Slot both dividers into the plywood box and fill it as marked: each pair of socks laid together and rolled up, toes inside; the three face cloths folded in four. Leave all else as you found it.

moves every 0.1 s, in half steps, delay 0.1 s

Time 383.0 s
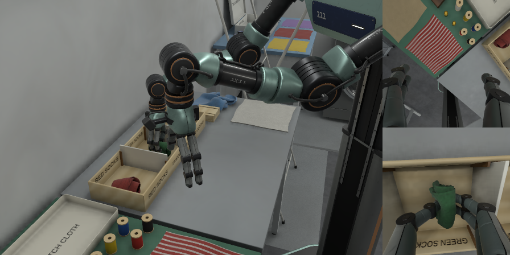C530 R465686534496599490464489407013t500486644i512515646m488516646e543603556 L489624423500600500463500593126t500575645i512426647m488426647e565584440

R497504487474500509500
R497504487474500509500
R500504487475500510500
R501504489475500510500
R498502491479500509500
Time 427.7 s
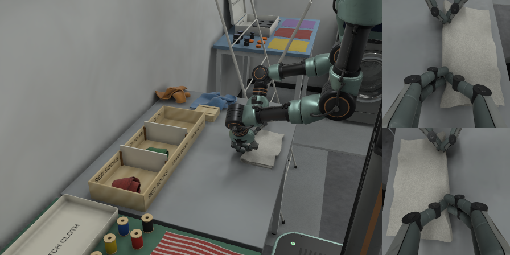C530 R559694574483584448408505538000t500494644i512504645m488509646e638615578 L547694543525584548591496460000t500507643i512496644m488492646e599615483

R498494501 L500496500502502499500
hold
R500498500 L502498499500500500500
L502498499
hold
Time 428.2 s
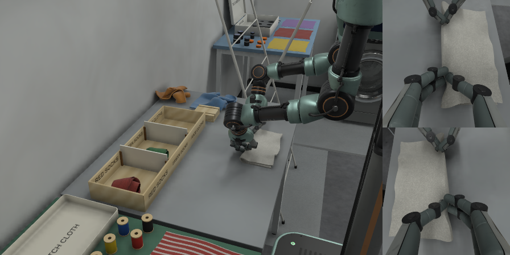C530 R558693575483584448408505538000t500494644i512504645m488509646e637615578 L546693543526584549591496459000t500507643i512496644m488492646e598615483

hold
R500500500 L498498501
R494500502 L493498504
R482498507502500499500 L484500506498500501500
R472498510 L474500509
R465498514503500500500 L465498514498498504500
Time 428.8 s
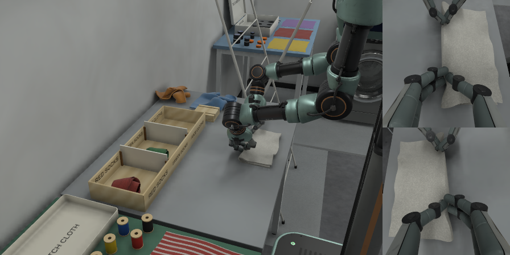C530 R555693576483584449408505538000t500494644i512504645m488509646e633614580 L544693544525584548591496459000t500507643i512496644m488492646e594615484

R459500516504500502500 L459500516499498506500
R456500516 L457500517499500506500
R454500517503500500500 L454498517498500504500
R453498518504502502500 L453498518498498504500
R454498517504502502500 L456500519499498506500
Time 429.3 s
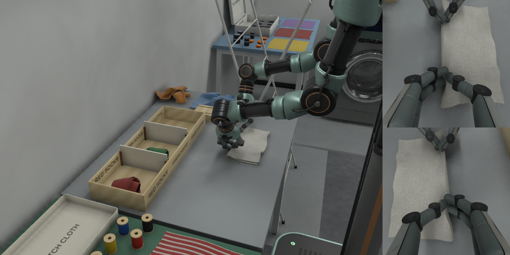C530 R544694580483585451408504538000t500494644i512504645m488509646e623612584 L533694548522585547592498460000t500507643i512496644m488492646e586613488

R459500516 L459500516499500506500
R465498514503500500500 L465498514498500504500
R473498512 L472498510
R484498506503500500500 L485498507500498503500
R493498504 L493498504
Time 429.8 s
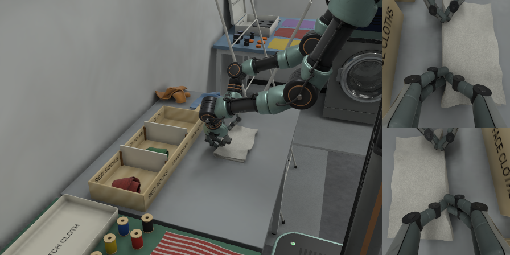C530 R533694585482586453408502539000t500494644i512504645m488509646e611607589 L521694553519587546592501461000t500507643i512496644m488492646e575610492

hold
Lt500496499
hold
L502498499
Rt500504499i500499500 Lt500497499m500505498
R500498500t500499500i500502501m500498500 L500498500t500501500i500497501m500502499
